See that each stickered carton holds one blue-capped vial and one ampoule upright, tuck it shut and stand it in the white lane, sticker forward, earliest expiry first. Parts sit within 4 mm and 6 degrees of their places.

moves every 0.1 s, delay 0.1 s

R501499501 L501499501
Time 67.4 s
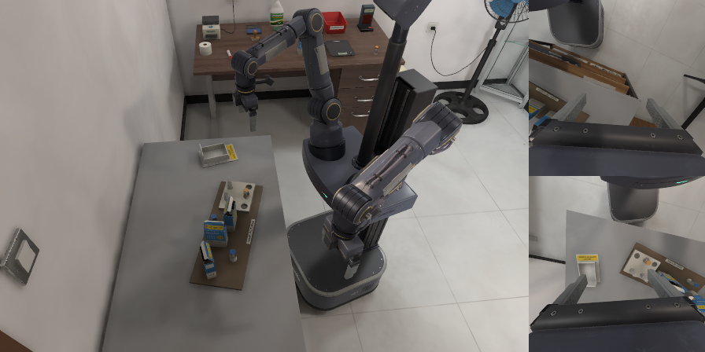C547 R487706512500600500538500408110e542638567 L551713372500600500538500408110e609638423

B501503504
B503509514
B506518529
B508527543
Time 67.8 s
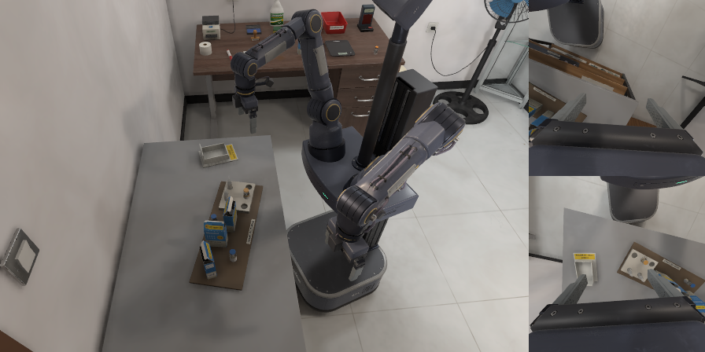C547 R486706507500600500541500409110e541638564 L555712369500600500541500409110e611638421

B510535555
B512541564
B513545571
B513547575
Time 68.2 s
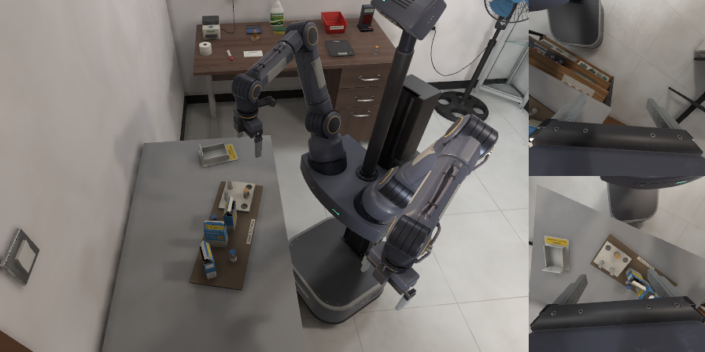C547 R491706466500600500558500418110e533638532 L585713345500600500558500418110e631638406

B513548576
B512547572
B511542566
B510537558
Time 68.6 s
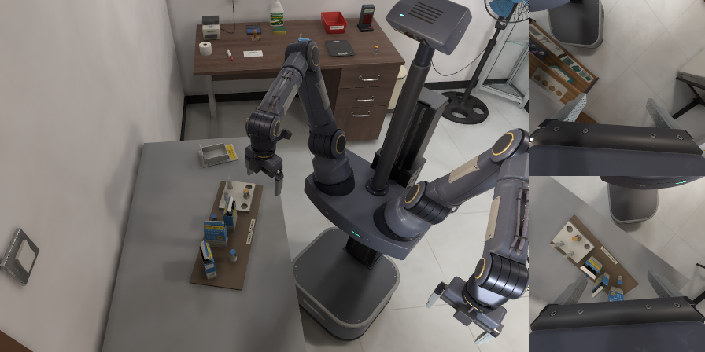C547 R506705425500600500574500432110e533638498 L624713326500600500574500432110e655638396

B509530548
B507521533
B504512520
R499500502
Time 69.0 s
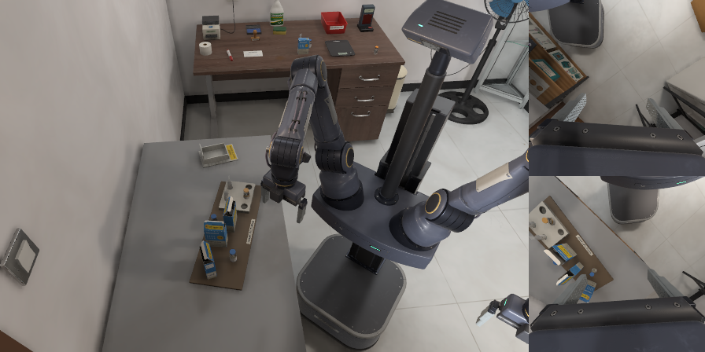C547 R516705406500600501580500440110e535638483 L643713319500600500580500440110e666638393

hold
hold
hold
hold
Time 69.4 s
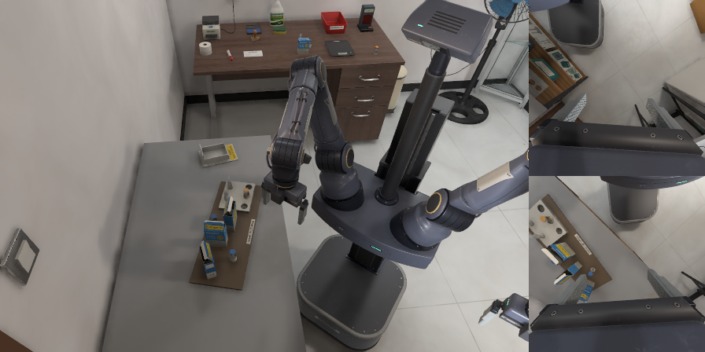C547 R516706405500600500581500441110e535638481 L644713320500600500581500441110e668638393

hold
hold
R484512515495511506476
R468524528490523512500
R460529536488528514500
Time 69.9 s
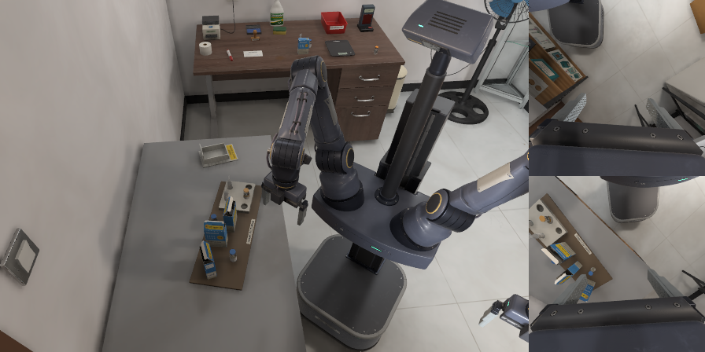C547 R514707407497600498577501437110e536638483 L644713319500600500581500441110e667638393

R460527535489527514500
R459528535490528515500
R459528537491528517500
R459528538494528518500
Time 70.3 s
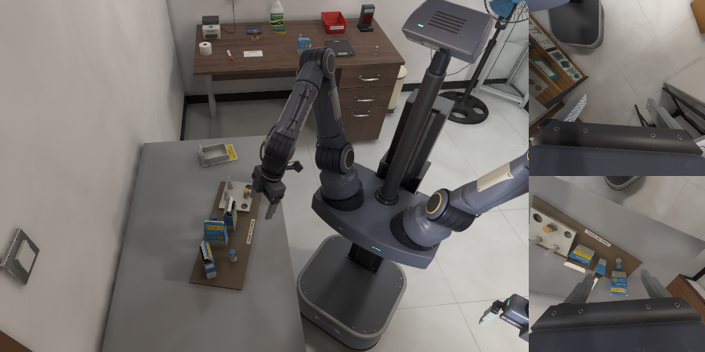C547 R495721424470595488540502408086e545638497 L644713320500600500581500441110e667638393

R460526538496527518500
R460527539497528518500
R464524537497526517500
R477515523498516512500
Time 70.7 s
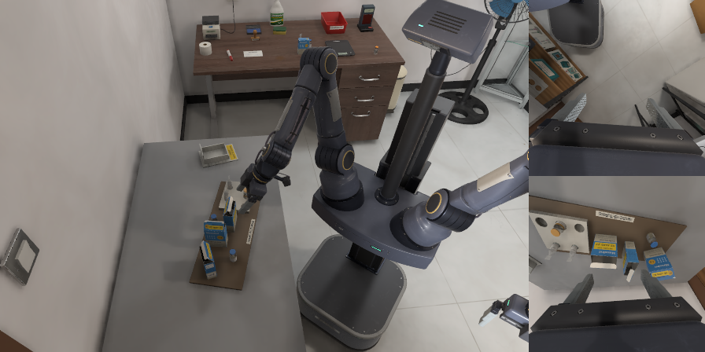C547 R478733440445583501501501400086e541637493 L644712320500600500581500441110e667638393

R491505509
hold
hold
hold
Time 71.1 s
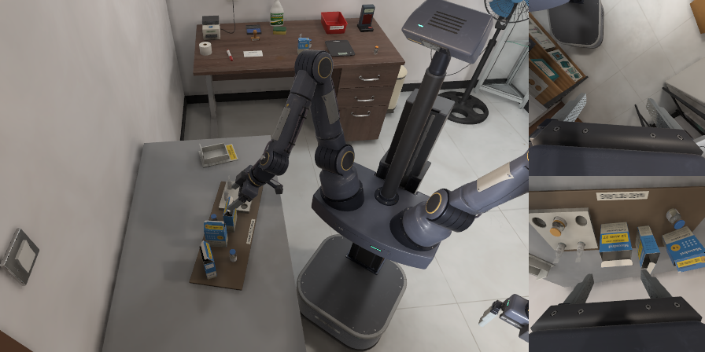C547 R474736444439579505491500400086e540638491 L644712320500600500581500441110e667638393

R500500501500501500500
R498505501
R493514501
R490522502
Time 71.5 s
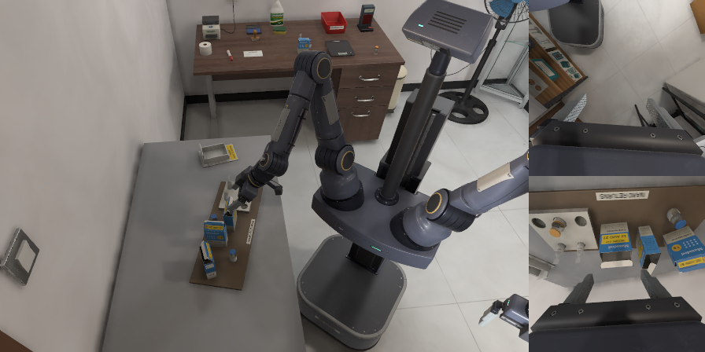C547 R473737443439579506491500400086e539638490 L644712320500600500581500441110e667638393

R489524502
R491519501
R494510502
R497504502
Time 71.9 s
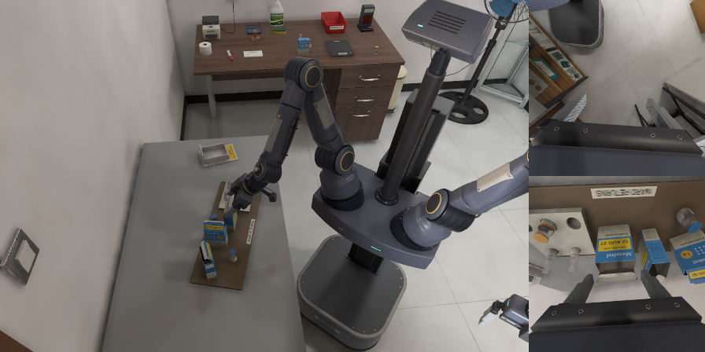C547 R469746444439579506490500400086e531640483 L643713320500600500581500441110e667638393

hold
R500500500500501500500
R501500500500501500478
hold
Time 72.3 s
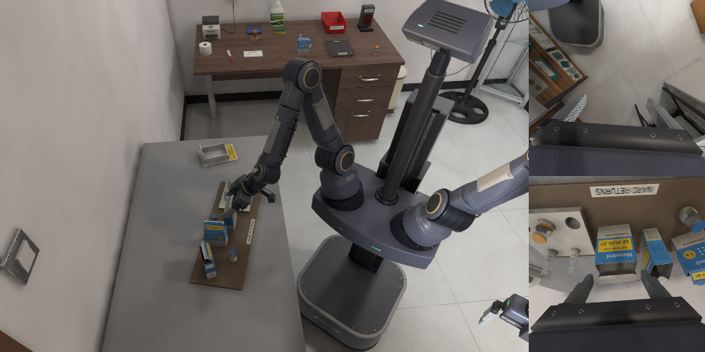C547 R468747444439579506490500401086e530640482 L644713320500600500581500441110e667638393

R501499501
hold
hold
hold
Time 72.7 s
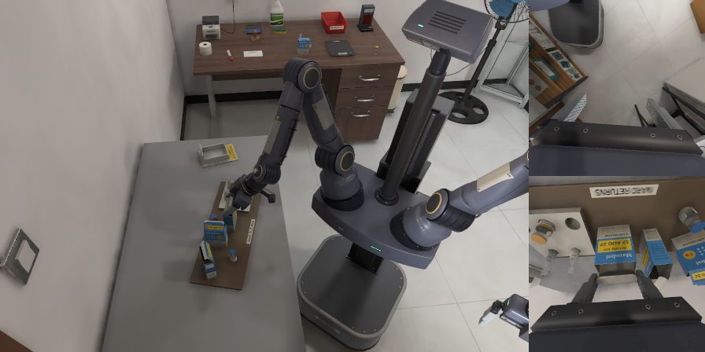C547 R468747444439579506490500401069e530640482 L644712320500600500581500441110e667638393

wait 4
R501499502
hold
hold
hold
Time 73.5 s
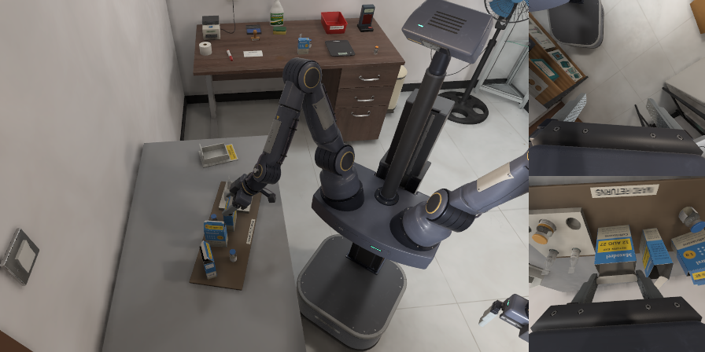C547 R469747444439579506490500401069e531640483 L644712320500600500581500441110e667638393

R500500501500500496500
R500500501499500492500
R499500502499500487500
R499499502498500484500
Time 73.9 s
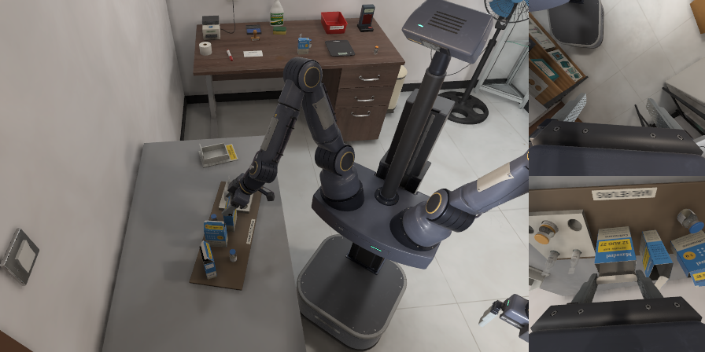C547 R468747444448585506489500401069e531640484 L644712320500600500581500441110e667638393

R498499501498500483500
R498499501498500483500
R499500500498500482500
R499500500498499482500
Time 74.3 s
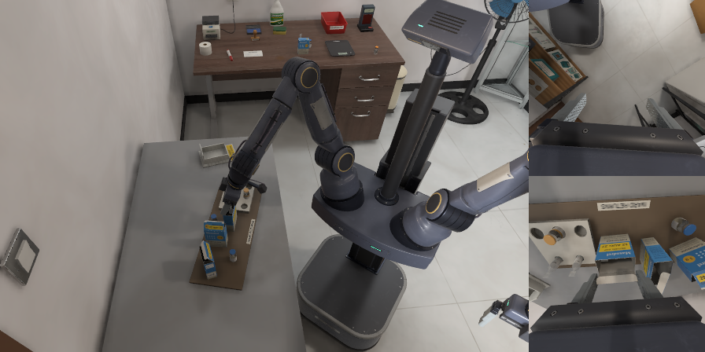C547 R467747445471596503489500401069e529641484 L644713320500600500581500441110e667638393

R499500500498499482500
R499500501498500482500
R499500501498500482500
R499500501498500483500
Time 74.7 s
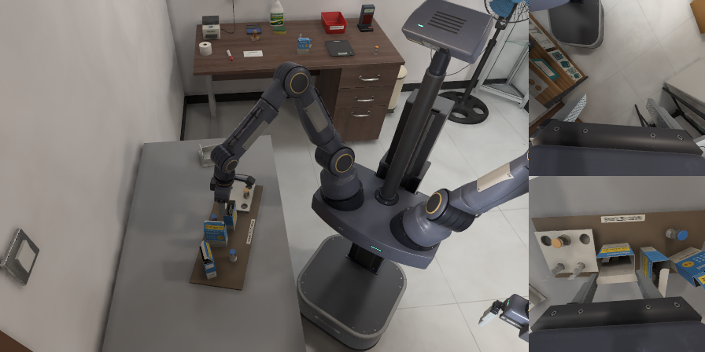C547 R466746444497600500490500401069e521645482 L643713320500600500581500441110e667638393

R499501501498500483500
R499501501498500483500
R499501501497500482500
R499501501498500482500
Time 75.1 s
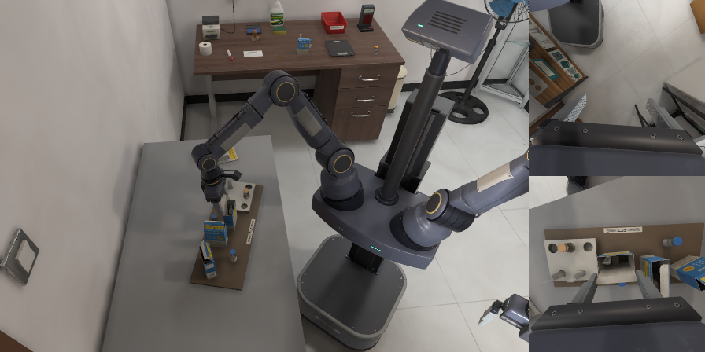C547 R466747444523597497490499401069e512651479 L644712320500600500581500441110e667638393

R499501501498500483500
R499501501498500483500
R500501501498500486500
R500501501499500490500
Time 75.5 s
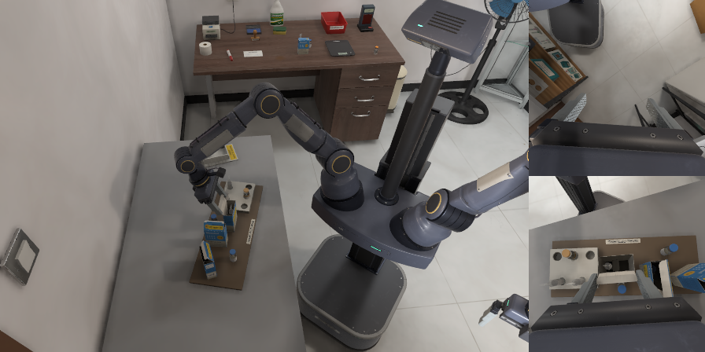C547 R465747445546589494490499401069e502660477 L643712320500600500581500441110e668638393

R500501501500501495500
hold
R501500501500500500500
hold
hold
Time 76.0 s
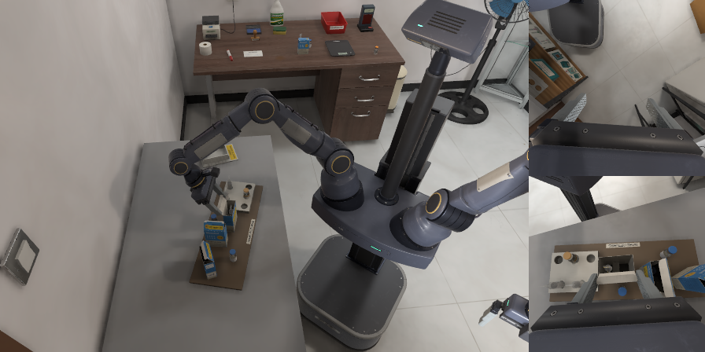C547 R465747445550586494489499401069e500662476 L643712320500600500581500441110e668638393

R501501501500500500513
hold
hold
hold
R500495501
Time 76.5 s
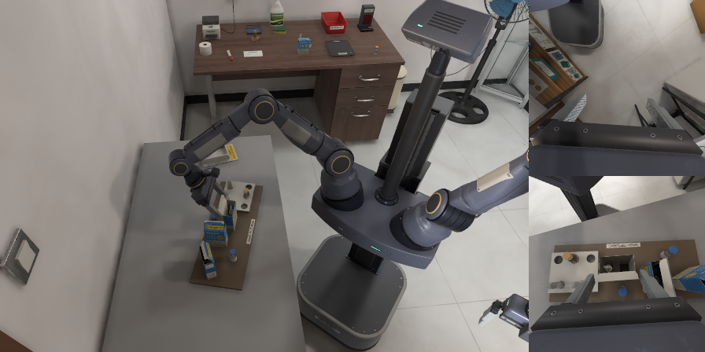C547 R465748445550586494489499401082e500662476 L643712320500600500581500441110e668638393

R496477501
R492458500500500501460
R496450497500501502460
R503455491501502503460
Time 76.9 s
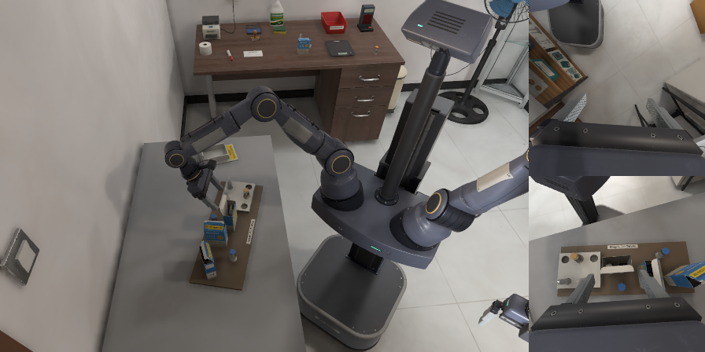C547 R463733444549587493489499401082e503659476 L643712320500600500581500441110e668638393

R510472477502504507500
R516490463502507511462
R519501454503508514500
R519505452503509515500
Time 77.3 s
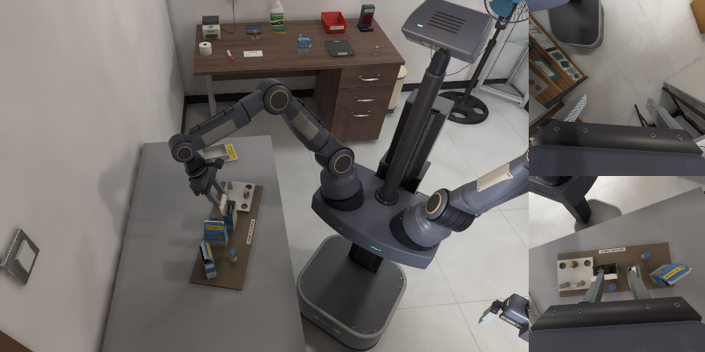C547 R468727430535593493480500402036e511651474 L644712320500600500581500441110e668638393

R519511453503510516500
R516517460504510515500e509494490
R512531469505509515500
R507544479505509515500
